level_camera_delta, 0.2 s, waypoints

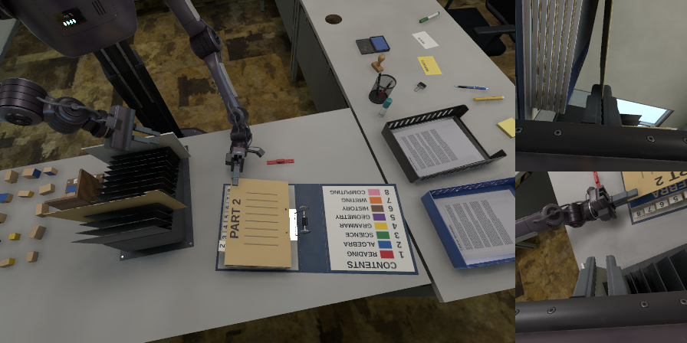R -333 575 413, 57 79 24, -11 36 -93, 13. L -124 797 363, -6 -1 -100, 17 -99 0, 1. Base. Camera 1616, -5 89 46, 100 5 0

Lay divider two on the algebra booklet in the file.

R457504508491486510500 L500500500500500500499 B500500500
